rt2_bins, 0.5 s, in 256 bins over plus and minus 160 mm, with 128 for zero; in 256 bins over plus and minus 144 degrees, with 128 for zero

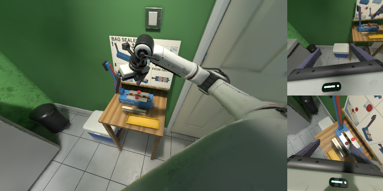R 543 -147 234, 40 18 -90, 16 -98 -13, 128. L 383 427 340, 76 -37 -54, -46 -89 -4, 128. Base. Head -28 46. Camera 142 -38 582, 62 -32 -72, -46 -89 0

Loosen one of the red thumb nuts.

0 124 93 89 124 132 121 0 128 128 128 128 128 128 0 128 128 128 128 128
